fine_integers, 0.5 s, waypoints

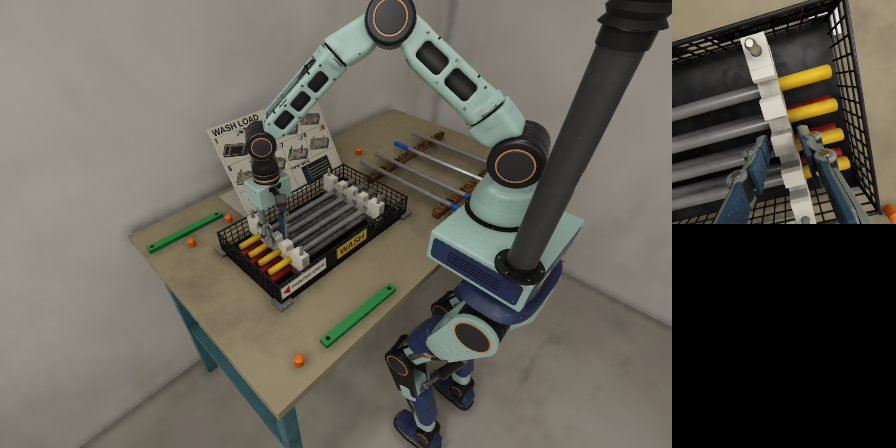R 459 326 87, 0 0 -100, -1 100 0, 38. Base. Camera -180 715 752, 55 -52 -65, -70 -71 -1
45851,32621,8749,132,-31401,21,3831,0,0,0

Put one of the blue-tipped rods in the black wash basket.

45598,29406,15119,119,-31414,-14,2821,0,7,0
